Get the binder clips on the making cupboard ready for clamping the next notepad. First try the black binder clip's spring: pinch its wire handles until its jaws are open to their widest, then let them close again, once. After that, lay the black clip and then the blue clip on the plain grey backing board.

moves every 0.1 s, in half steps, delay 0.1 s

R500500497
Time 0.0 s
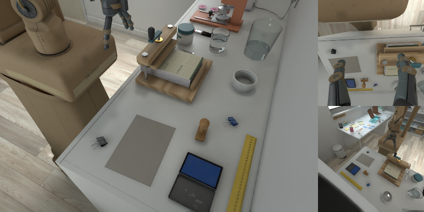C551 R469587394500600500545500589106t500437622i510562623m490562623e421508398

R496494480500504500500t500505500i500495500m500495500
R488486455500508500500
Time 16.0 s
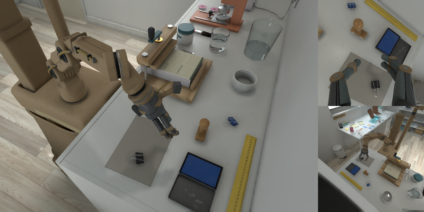C551 R511615331555583490513479403043t500471622i510528623m490528623e443583371

R603504546498514470500
R602510547499514469500
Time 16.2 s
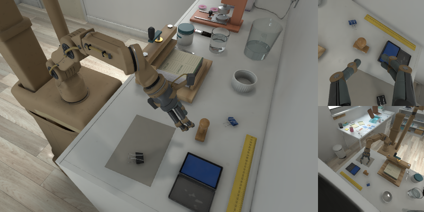C551 R522615336562577485506477403043t500471622i510528623m490528623e445583375

R600520545499512469500
R598530542499512469500
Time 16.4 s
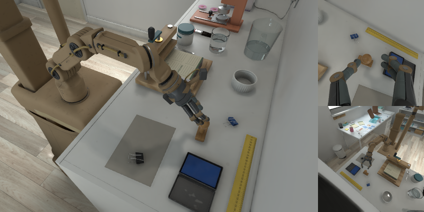C551 R534615341569570481498476403043t500471622i510528623m490528623e449584378

R592544539499510472500
R583552534500508476500
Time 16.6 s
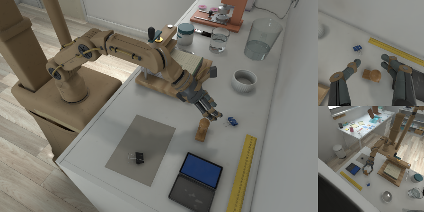C551 R545618346576561478491477403043t500471622i510528623m490528623e453588380

R561548524500506482500
R539540511501504489500
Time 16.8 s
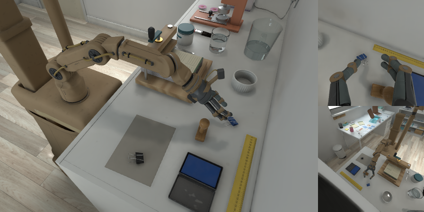C551 R554624350580555475486478404043t500471622i510528623m490528623e459594382

R521526503500502494500
R510514499500500497500
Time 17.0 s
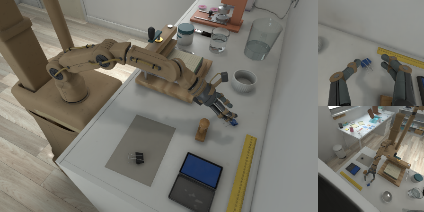C551 R559628352582551474483478404043t500471622i510528623m490528623e461598383

R503506500500500497500
hold
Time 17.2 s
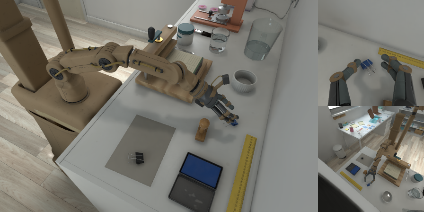C551 R560630352582550474482479404043t500471622i510528623m490528623e462600383

hold
hold
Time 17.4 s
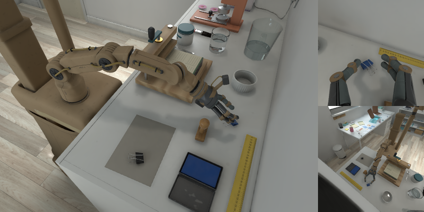C551 R560630352583550474482479404043t500471622i510528623m490528623e462600383

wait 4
R503516497
R509532498
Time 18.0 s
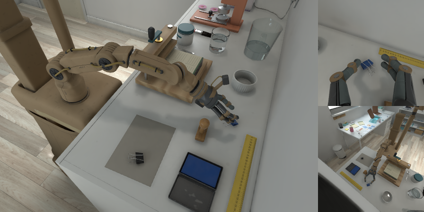C551 R560630352583550474482479404043t500471622i510528623m490528623e462600383

R508532501
R504524505
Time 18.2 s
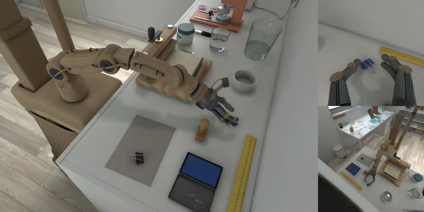C551 R561634352583550474482479404043t500471622i510528623m490528623e463603383

R498512510500498500500
R493504514500494500500
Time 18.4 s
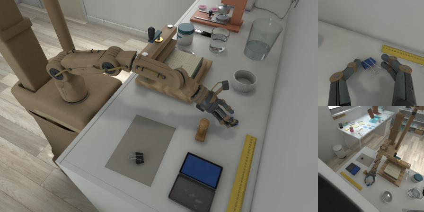C551 R562636353583550474482478404043t500471622i510528623m490528623e464604383

R491500514500494500500
R489498512500494500500
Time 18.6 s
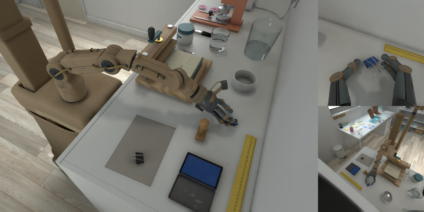C551 R561637354583550475484478404043t500471622i510528623m490528623e463602384

R491500514501492502500
R492500512500492500500
